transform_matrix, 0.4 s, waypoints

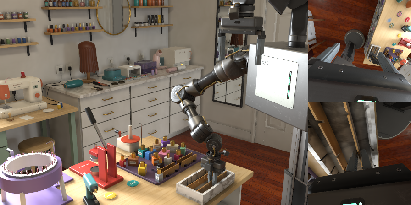R 215 -276 44, 0 0 -100, -45 89 0, 13. L 400 149 724, 0 0 -100, 45 -89 0, 110. Base. Camera 981 989 881, -33 -90 -28, -94 35 -1
right matrix: -0.891 -0.454 0.000 0.215 -0.454 0.891 -0.001 -0.276 0.001 -0.001 -1.000 0.044; gripper: 0.013
left matrix: 0.891 0.454 -0.003 0.400 0.454 -0.891 0.002 0.149 -0.001 -0.003 -1.000 0.724; gripper: 0.110
base: 0.000 0.000 0.000

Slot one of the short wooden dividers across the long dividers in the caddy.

right matrix: -0.891 -0.454 0.000 0.215 -0.454 0.891 -0.001 -0.276 0.001 -0.001 -1.000 0.061
left matrix: 0.891 0.454 -0.002 0.400 0.454 -0.891 0.002 0.149 -0.001 -0.003 -1.000 0.724
